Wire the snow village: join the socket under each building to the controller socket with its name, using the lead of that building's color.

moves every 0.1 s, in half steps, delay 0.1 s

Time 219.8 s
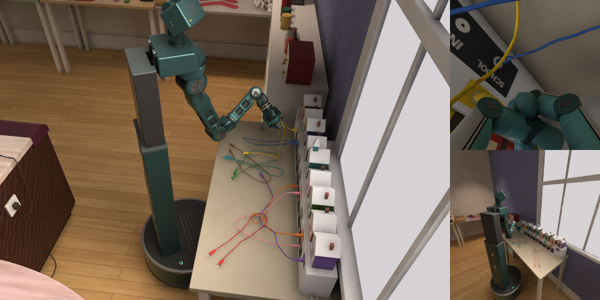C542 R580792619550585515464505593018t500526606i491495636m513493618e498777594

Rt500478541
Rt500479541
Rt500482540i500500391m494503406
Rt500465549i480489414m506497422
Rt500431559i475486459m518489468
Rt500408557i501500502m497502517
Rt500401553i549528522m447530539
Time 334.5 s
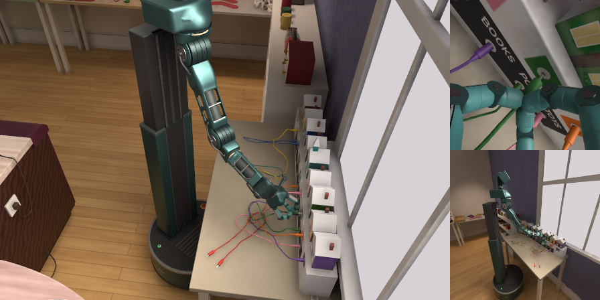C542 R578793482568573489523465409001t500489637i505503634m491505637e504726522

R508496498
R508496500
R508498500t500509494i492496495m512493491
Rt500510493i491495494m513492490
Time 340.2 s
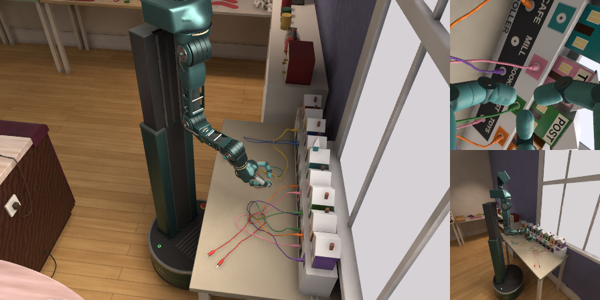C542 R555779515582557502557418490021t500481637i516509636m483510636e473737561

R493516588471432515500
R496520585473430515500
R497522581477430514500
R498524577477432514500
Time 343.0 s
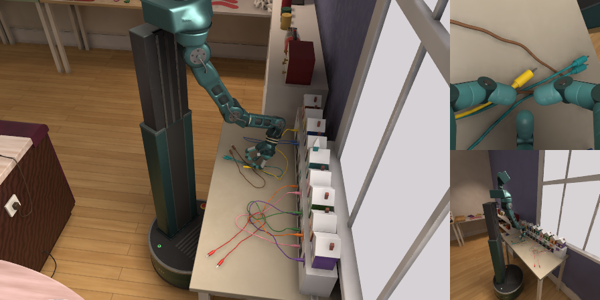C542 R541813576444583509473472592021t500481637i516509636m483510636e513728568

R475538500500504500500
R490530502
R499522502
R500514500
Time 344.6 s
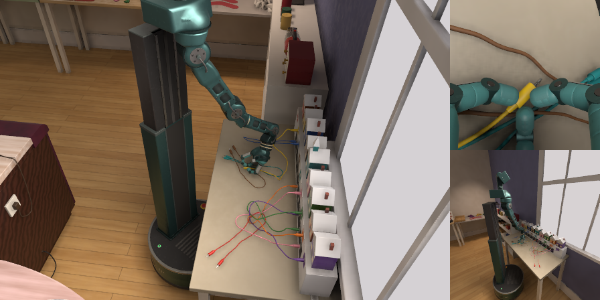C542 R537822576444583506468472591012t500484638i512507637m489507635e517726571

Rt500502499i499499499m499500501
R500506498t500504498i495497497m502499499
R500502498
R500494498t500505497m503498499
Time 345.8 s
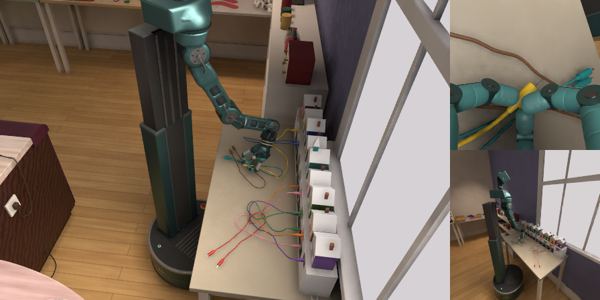C542 R536817575444583506468472591007t500484637i505503633m488507636e511730568

R499502486500510500500
R495504470500520500500
R495508462500526500500
R495510464500524500500
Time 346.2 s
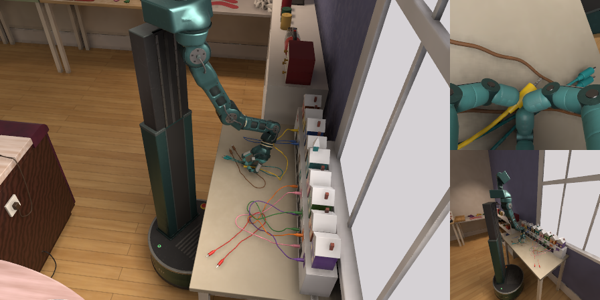C542 R536818572445583511477472593008t500484637i506504634m488507636e510730565

R499518478500516500500
R498524490
R500516500
Rt500505498i499500500m505497498
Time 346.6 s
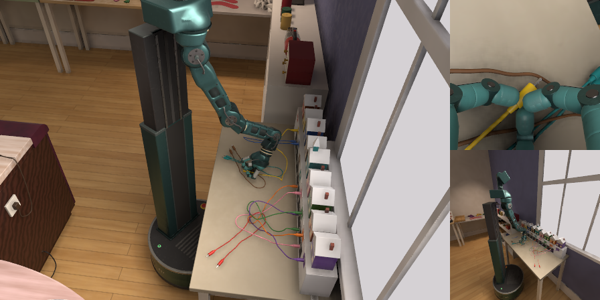C542 R535822568446583516486472595008t500484637i506504634m488507636e513729564

hold
R500502500t500506497i498499499m505497497
Rt500507496i497499499m507496496
Ri499499499m506497496
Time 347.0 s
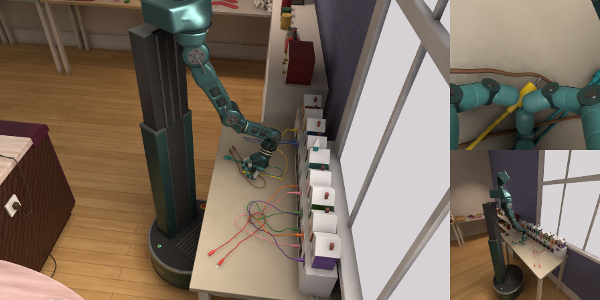C542 R536822568446583516485472595007t500484638i505503634m488507637e513729564

hold
Rt500505496i503501501m504498497
R500502500t500500498i508505503m499501499
Rt500497498i511507503m496503500
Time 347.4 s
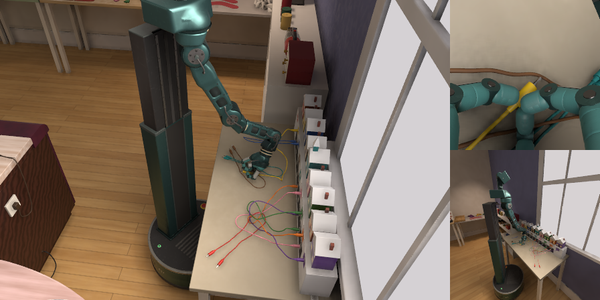C542 R536822568446583516485472595006t500484638i504503633m488507637e513729564

R500502500i510506502m495503500
Rt500497499m494503501
Rt500499500m494504502
Rm494504502
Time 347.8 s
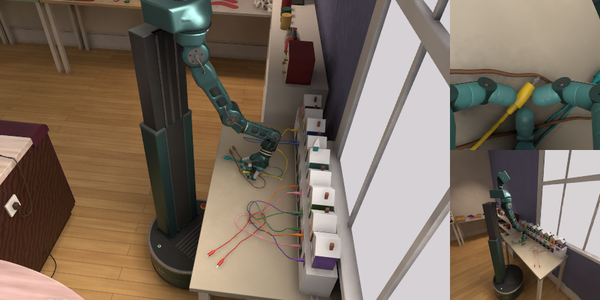C542 R535822568446583516485472595018t500481636i515509636m487507634e513729564

Rm494504503
R504502499m494504503
Rm494504504
R508502500
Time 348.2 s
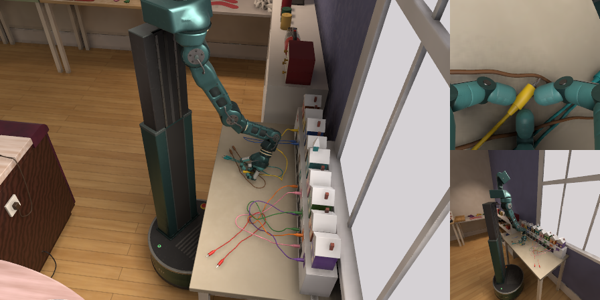C542 R536822568446583516485472595020t500481636i517510636m485508635e513729564

R508502500m494504504
R508502500
hold
R504502499m493504504
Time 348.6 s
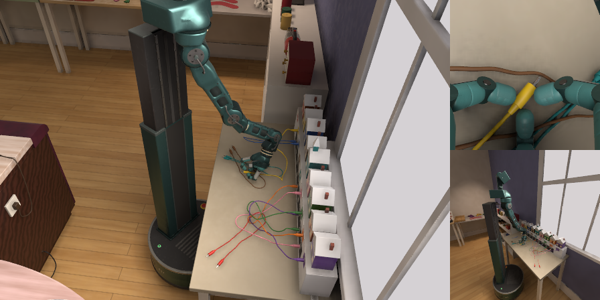C542 R536822568446583516485472595021t500481636i517510636m485509636e515728564

hold
hold
R506504499500482500500t500503500i498499500m499501502
R508506500500466500500t500505500i496498500m503498500
R506506501498472500500t500505500m504498500
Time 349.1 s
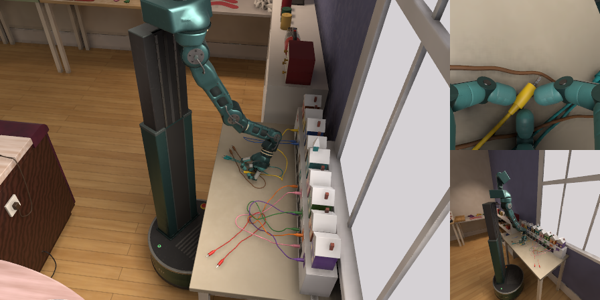C542 R537822568446583514481472594020t500482636i516509636m484509636e514728564

R498506500t500504500i496498500m503498501
R496506499499498502500t500504500i496498500m503498501
Rt500504500i496498500
R493504498t500501499i499499499m501500500
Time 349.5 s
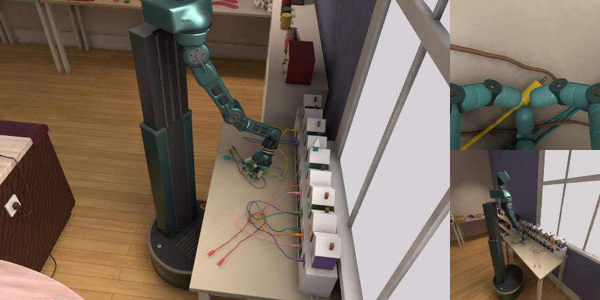C542 R538822568445583508470472591009t500487637i512507636m490506636e516728566

R491502498t500504497i495497497m504498497
R493498498m505497497
R493490498
R494476499t500504497i497498498m506497496
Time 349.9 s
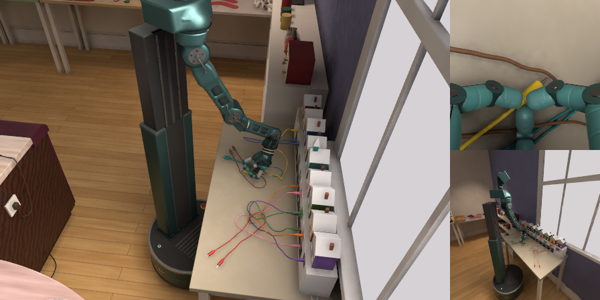C542 R538822568445583508470472591006t500488636i509505634m490506636e515728566

R494468499t500505497i497498498m506496496
R498476499
Ri498499500
R500498500t500503499i500500502m504498498
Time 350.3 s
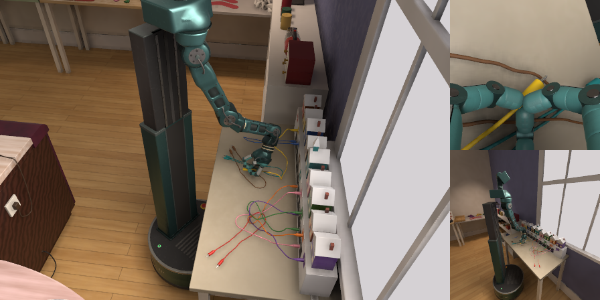C542 R537817567445583507470472591003t500489636i506503633m490506636e509731565

Rt500503498i499500501m505497497
Rt500505498i498499500m506497496
R500496500500502502500t500506496i497498498m508495494
R496480499499520506500t500507495i495497497m509495493
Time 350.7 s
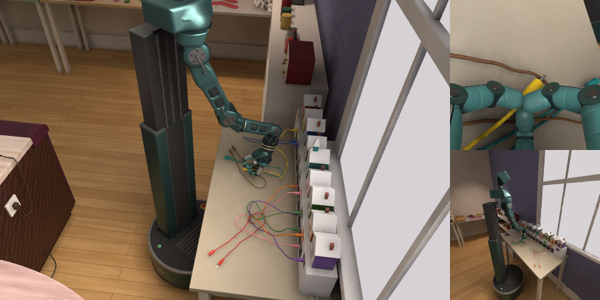C542 R537817568444583507470472591002t500489636i506503634m490506637e509731565

R491460498501540512500t500508495m510494493
R489444497507556511500
R488440495516564504500i494497496m511494492
R490446494524564488500t500509493i493496494m512493490
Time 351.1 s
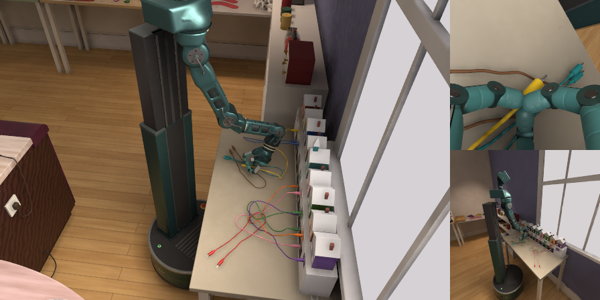C542 R536808568444579526500468595001t500490637i505503634m491505637e506732559

R495454495528560472500t500510493i492495494m514492489
R495452497523558461500t500511492i491495493m514492488
R495444497519558458500
R495432495513560460500
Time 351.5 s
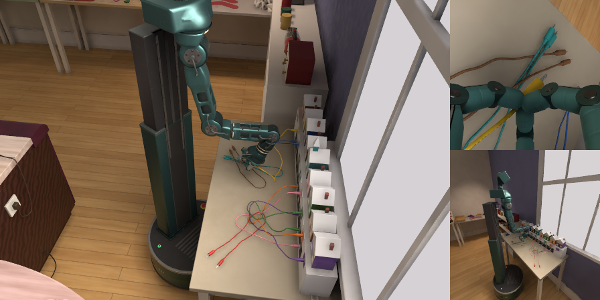C542 R536798568479579557529449581001t500490637i505503634m491505637e485737555

R497426495509564463500
R502424493509568469500
R513426493508570475500
R531440490508572484500
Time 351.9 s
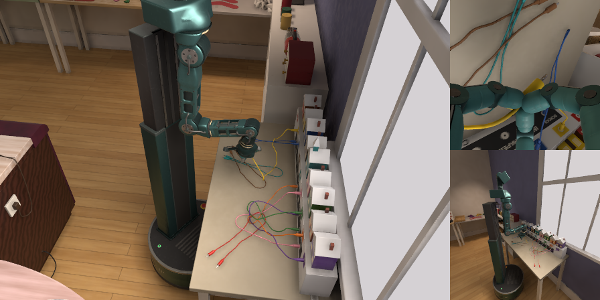C542 R537785567521576562545437563001t500490637i505503634m491505637e469736558

R545458491510572491500
R547482490515572502500
R541504490519572510500
R545518489520572507500
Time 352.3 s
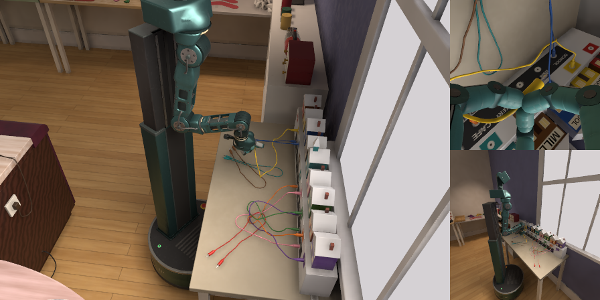C542 R545775565554570547565430530001t500490637i505503634m491505637e463736560

R553522489522570499500t500508494i495497496m511494491
R557526490525570494500t500509494i494497496
R556530492529570493500t500510493i493496495m512493490
R548536494533568494500i492495494m514492489
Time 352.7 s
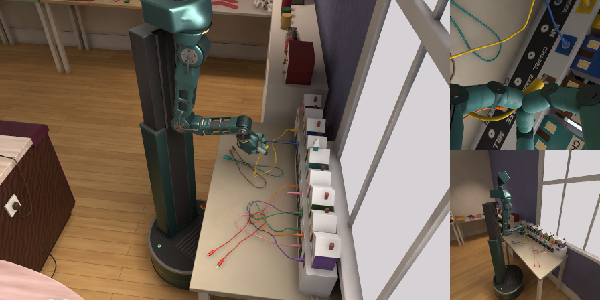C542 R557780562574564523568430478001t500490637i505503634m491505637e463736559

R540542494538564495500t500511492i491495493m514492488
R531546492538562497500
R523546492539560501500
R513544495535552502500
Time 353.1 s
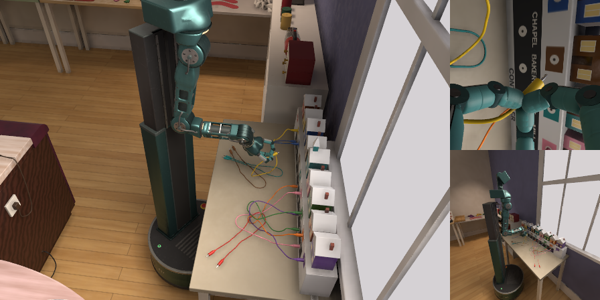C542 R565787560581558506549438439001t500490637i505503634m491505637e462736559

R509540494532544503500
R507534496526534504500
R507526496520526505500t500510493i493496495m513493490
R504516499511514503500t500509494i494497496m511494491
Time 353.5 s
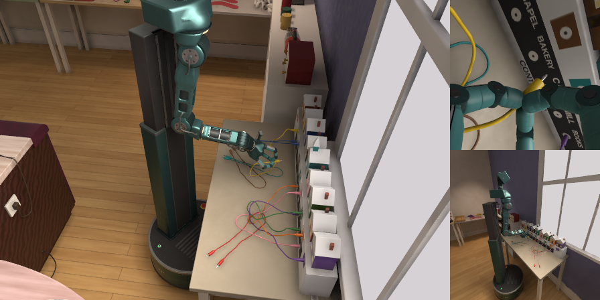C542 R567796559579561492524457413001t500490637i505503634m491505637e464736558

hold
hold
hold
hold
hold
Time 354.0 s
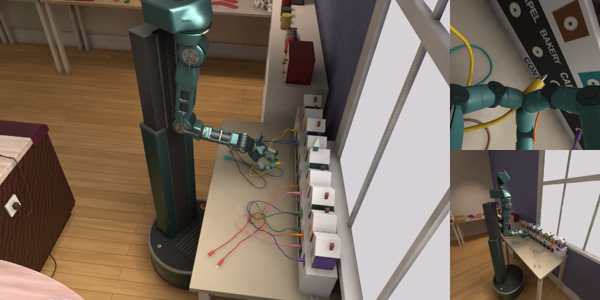C542 R568798559578562491521461410001t500490637i505503634m491505638e464736558

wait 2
R533510498500500502500
R562524493502500508500
R572538491501500514500m512493491
R558552492503500520500t500510493i492496494m513493490
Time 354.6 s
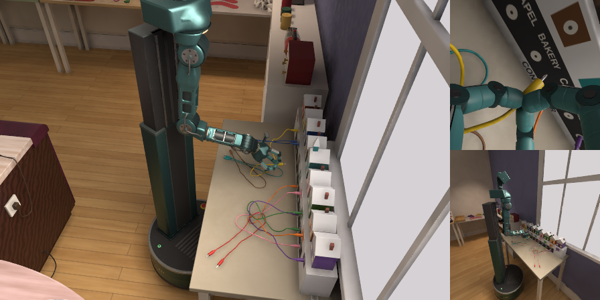C542 R574800558577563491521461410001t500490637i505503634m491505638e471737557

R538552497503500520500t500511492i491495493m514492488
R520544499502500518500m515492487
R506526499501500512500t500512491
Rt500509494i494497496m511494491
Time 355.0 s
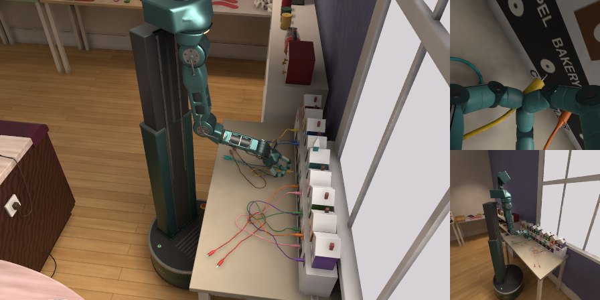C542 R582810557568573492526466410001t500490637i505503634m491505638e487736555

hold
hold
R513500501501502504500
R523500501501502506500
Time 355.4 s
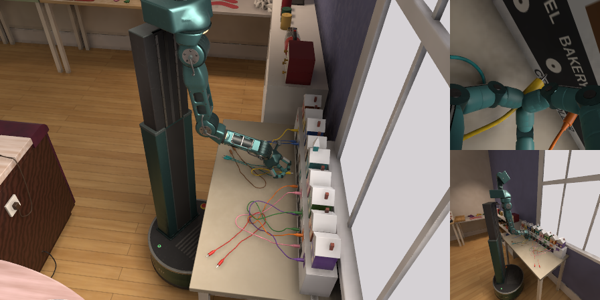C542 R582811557566575492527467410001t500490638i505503634m491505638e490736554

R524498498
R514502497
R509504496
R507504496
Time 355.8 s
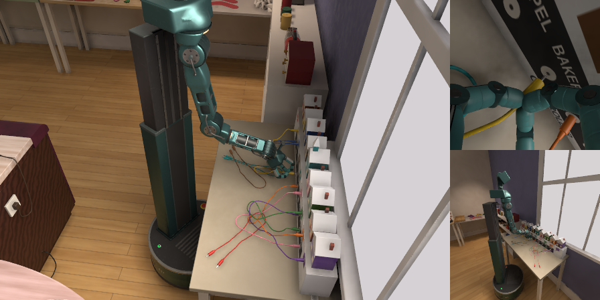C542 R586812557564576492527468409001t500490638i505503634m491505638e495735554

R508500498
R506498499
R508498500
R510498500
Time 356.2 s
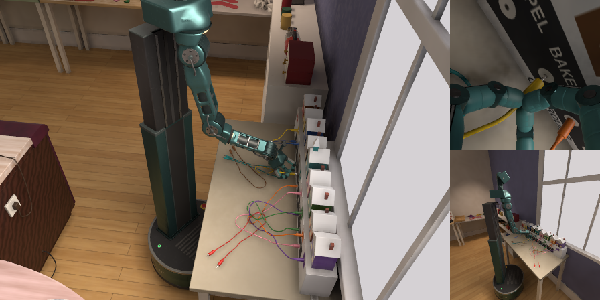C542 R587812556564576492527468409001t500490638i505503634m491505638e496735553

Ri493496495m512493490
Rt500510492i492495494m513492489
Rt500511492i491495493m514492488
Rt500512491i490494492m515491487
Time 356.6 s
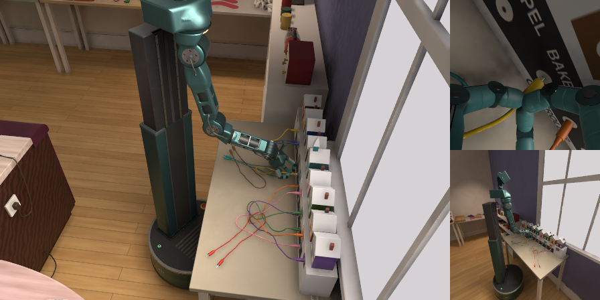C542 R588812556564576492527468409001t500490638i505503634m491505638e497735553

R504498499500500498500t500513490i489493490m517490485
R506498499498500490500t500515488i486492487m519489482
R510498498498498482500t500516488
R514498499496498476500t500516487m520489481
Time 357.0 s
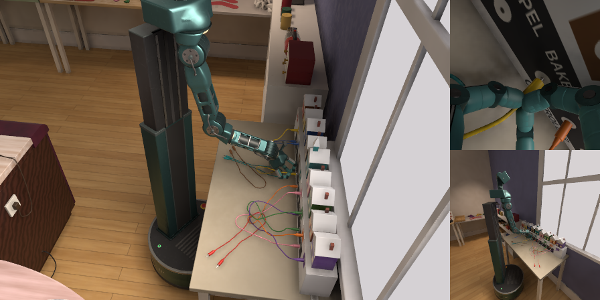C542 R589812556566575492526467409001t500490638i505503634m491505638e496735553

R520496497496500476500i486492487
R528492495498500484500
R535488493500500492500
R539486492
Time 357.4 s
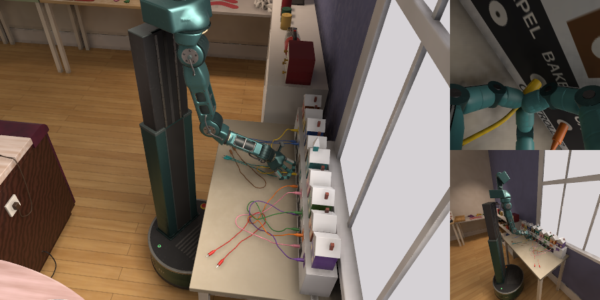C542 R590811556575566491522462410001t500490638i504503634m491505638e494735554

R545482491
R547484490
R543486491
R524492496
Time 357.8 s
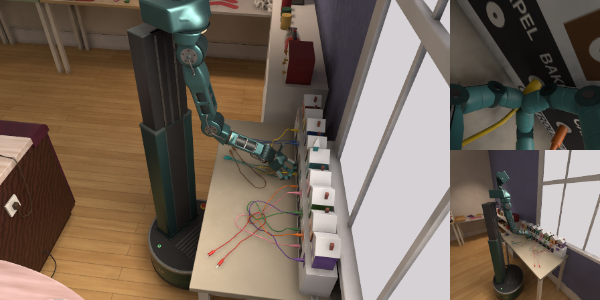C542 R591812556574567492523463410001t500490637i504502633m490506637e496735553

R504498499
R500500500
R500500500
hold
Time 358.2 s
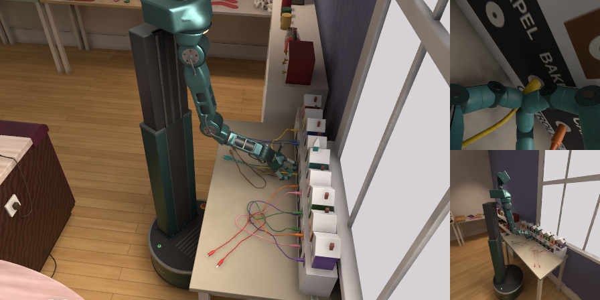C542 R590812556576565491522462410001t500490637i504502634m491505638e493736554

hold
R500500500t500516488
Rt500510491i492495492m514492487
R498500500t500500496i503502499m503498494
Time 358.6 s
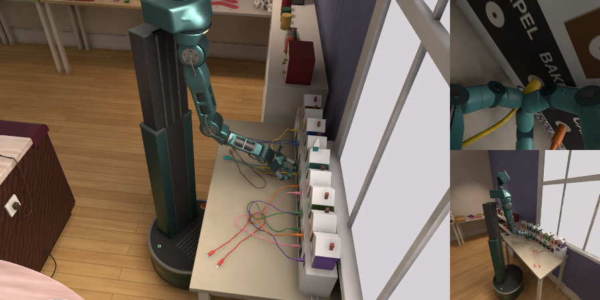C542 R590812556576565491522462410001t500490637i504502634m491505638e493736554

R496498501t500492499i511506503m494503499
R494494501t500491500i512507503m493504499
R492488502t500491501m492505500
R486476501t500497500m496502500
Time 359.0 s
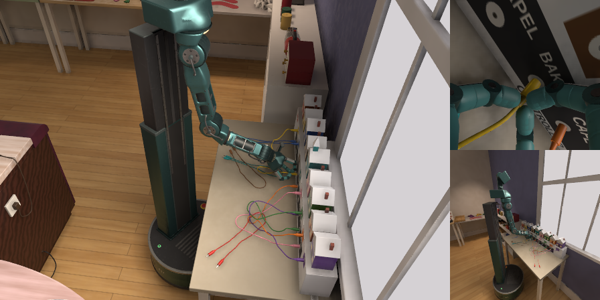C542 R590811556576565491522462410013t500484636i512507635m487507636e492736554

R478466503498498499500
R468446506489486490500t500501500m500500501
R457430511481472482500
R437424520472458480500
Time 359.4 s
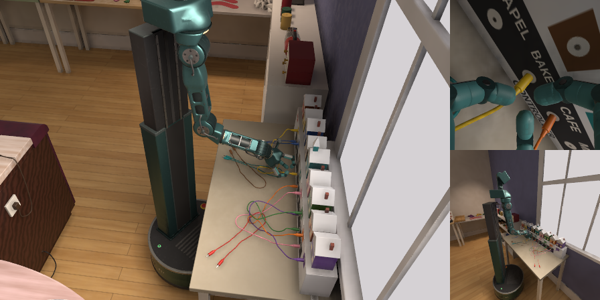C542 R586804557578563492524459412022t500481636i517510637m483510636e484737555

R421430530467446483500
R412448551464438488500
R410468570468432496500
R413484581471430499500
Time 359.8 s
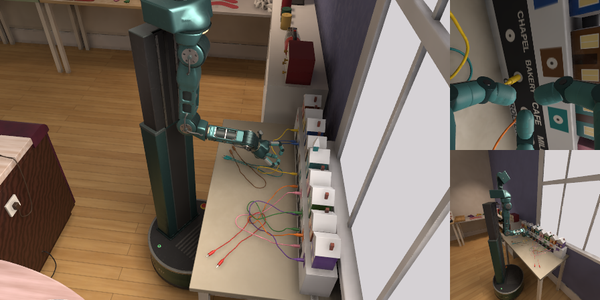C542 R571790563584553509545438436022t500481636i517510637m483510637e467736558

R415492581474428502500
R416500576477428506500
R416508570479428507500
R419522563480428511500
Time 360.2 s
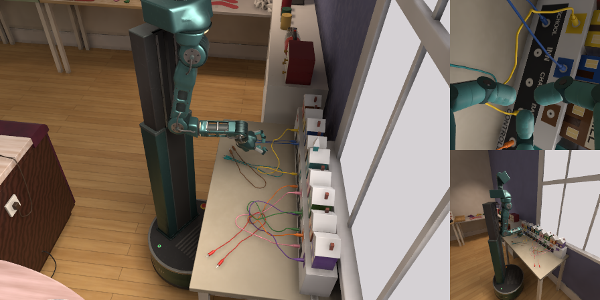C542 R551788582569560541570431483022t500481636i517510637m483510637e458735556

R424534558481428515500
R431540556482428519500
R441546554483430523500
R450550549484432527500
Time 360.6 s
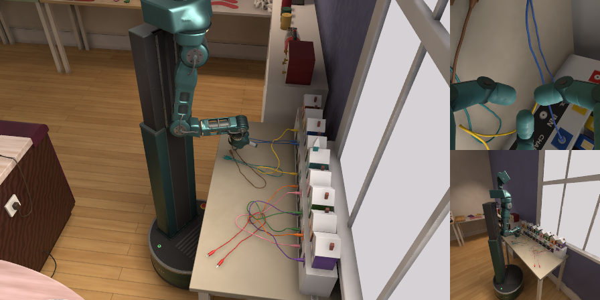C542 R534795595535572559574439530022t500481636i517510637m483510637e464736553

R462552544485438531500
R473548540485448532500
R481544531485458532500
R487532522486470528500
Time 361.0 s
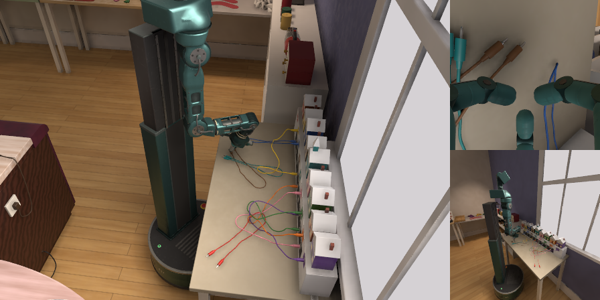C542 R526805603499581559566457561022t500481636i517510637m483510637e478737556

R491522515489480523500
R496512507493490514500
hold
hold
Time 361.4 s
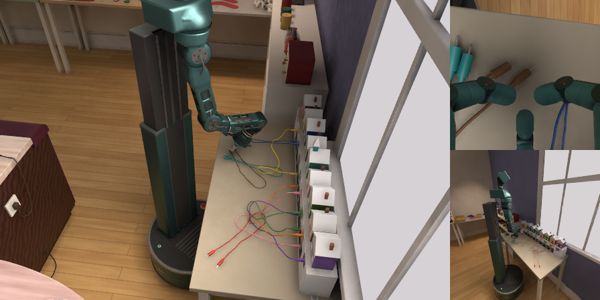C542 R524810606476583551561472574022t500481636i517510637m483510637e492736563

hold
R499510502500502500500
R498520507500504500500
R497530511500506500500
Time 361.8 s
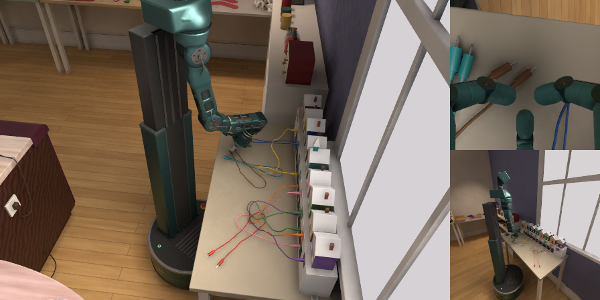C542 R523811606476583551561472574022t500481636i517510637m483510637e493735563

R497536511500506500500
R498538507
R499536504
R499526504
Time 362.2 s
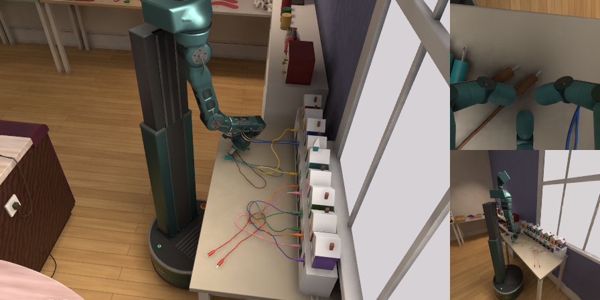C542 R523818608478583551564473572022t500481636i517510637m483510637e495735564

R499518504
R496510509
R495506512
R493504512t500498502
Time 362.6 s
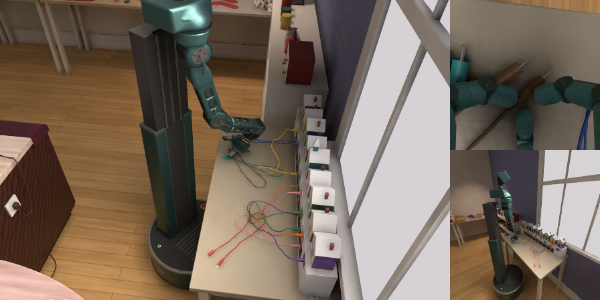C542 R523821609478583551564473572021t500483635i517510637m483510637e497734566

R495504512
Rt500498503
R497504503502502500500t500497503
hold
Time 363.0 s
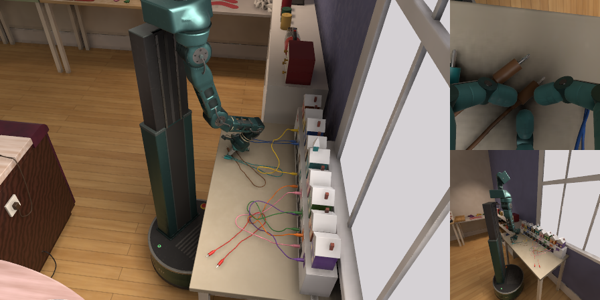C542 R522821611478583551564473572021t500482636i517510637m483510637e497734567

R497504503
hold
R501504504
R505504505t500497502
